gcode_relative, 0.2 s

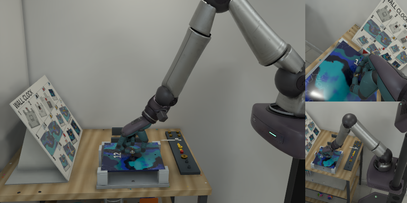R 555 -85 900, 0 0 -100, 100 0 0, 7, tips 18 31 106, 18 61 108, 6 44 65, -10 42 58, -22 42 52. Base. Camera 599 789 1352, -12 -95 -28, -99 11 4

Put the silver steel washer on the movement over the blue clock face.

G91 G1 X-0.1 Y0.1 Z-3.2 A0.0 B0.0 C0.0 S2.8
